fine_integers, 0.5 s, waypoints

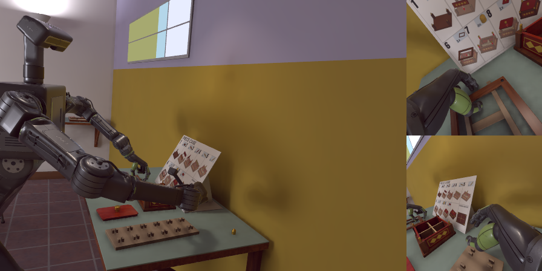R 584 -95 124, -24 77 -60, 79 51 34, 30, tips 15 25 124, 24 70 126, 6 70 126, -10 40 66, -22 39 60. L 416 405 23, 2 -12 -99, -98 -20 0, 34, tips 15 -22 125, 24 -71 126, 6 -72 125, -10 -40 66, -22 -39 60. Base. Camera 389 -1193 535, 21 97 -15, 98 -20 10
58387,-9508,12413,-9689,-21697,-8996,3001,1526,2463,12446,2357,6974,12589,627,6953,12565,-975,4027,6628,-2161,3918,5969,41648,40478,2349,23671,-19361,1455,3391,1473,-2248,12465,2355,-7116,12580,645,-7162,12501,-957,-3992,6645,-2164,-3876,5963,0,0,0

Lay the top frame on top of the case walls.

58385,-9520,12408,-9684,-21688,-9007,3021,1537,2439,12450,2404,6949,12566,624,6986,12542,-989,4010,6571,-2145,3926,5969,41663,40479,2376,23681,-19353,1457,1352,1573,-3348,12465,2102,-6100,12602,377,-6141,12629,-956,-3986,6643,-2146,-3873,5960,-3,6,1
